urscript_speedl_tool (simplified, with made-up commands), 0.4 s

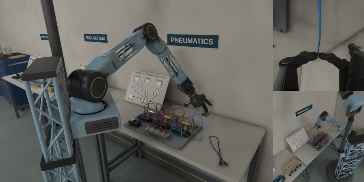R 473 723 1317, 60 80 -4, 25 -13 96, 5, tips 0 -16 158, 30 102 173, 0 12 161, -30 95 176. Camera 795, -2 37 93, 100 6 0

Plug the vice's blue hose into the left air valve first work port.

speedl(in_tool([-0.015, 0.002, -0.048, 0.06, -0.04, -0.13]), a=5)
rq_move(255)
set_thumb([0.000, 0.000, 0.000])
set_index([0.000, -0.018, 0.008])
set_middle([0.000, 0.000, 0.000])
set_ring([0.000, 0.000, 0.000])
